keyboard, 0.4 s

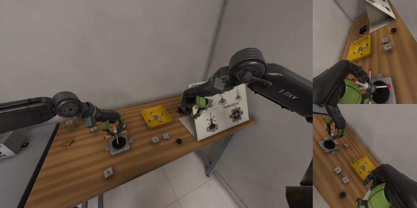R 133 263 329, 1 100 0, -68 0 74, 20, tips 15 22 124, 15 72 126, 6 43 74, -10 40 66, -21 39 59. L -189 377 336, 0 100 -1, -67 0 -74, 20, tips 15 -29 124, 23 -64 125, 6 -65 125, -10 -43 57, -22 -41 52. Base. Camera 1342, 0 56 83, 100 0 0

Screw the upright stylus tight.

R> d1 L> d1 w1 q33 z2 ring 0 2 7 little 0 1 3
